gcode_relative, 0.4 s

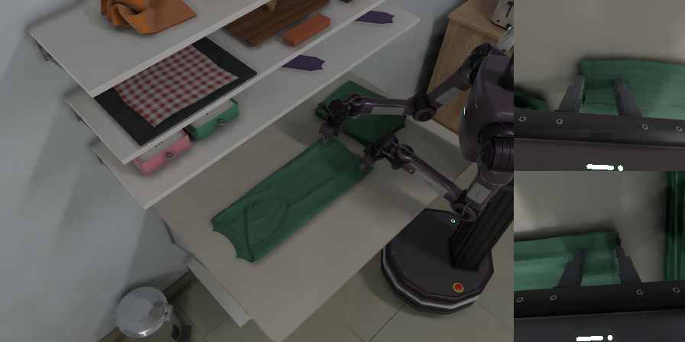R 605 -143 21, 14 -11 -98, -62 -78 0, 40. L 439 -20 22, 27 -21 -94, 62 78 0, 40. Base. Camera 566 1193 1495, 17 -59 -79, -98 -20 -6

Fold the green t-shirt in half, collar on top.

T1 G91 G1 X-0.5 Y0.0 Z-2.9 A0.0 B0.0 C0.0 S31.9
T2 G91 G1 X0.1 Y0.4 Z-1.6 A0.0 B0.0 C0.0 S33.1
